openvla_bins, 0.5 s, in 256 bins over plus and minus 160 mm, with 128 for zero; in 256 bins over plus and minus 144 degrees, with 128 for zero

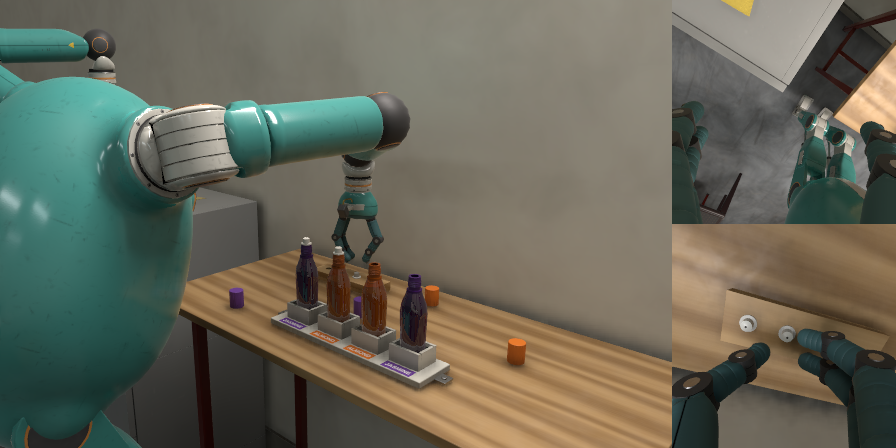R 48 69 1379, 0 97 26, -91 -11 41, 23, tips 0 -20 146, 12 19 146, -12 20 147. L -535 -176 1448, 0 97 25, 97 7 -24, 126, tips 0 75 145, 12 -74 147, -12 -74 147. Base. Camera 501, 0 -97 -26

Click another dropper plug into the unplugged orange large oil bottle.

128 132 131 128 128 128 46 128 128 128 128 128 128 128 128 128 128 128 128 128 128 128 255 128 128 128 128 128 128 128 128 128 128 128 128
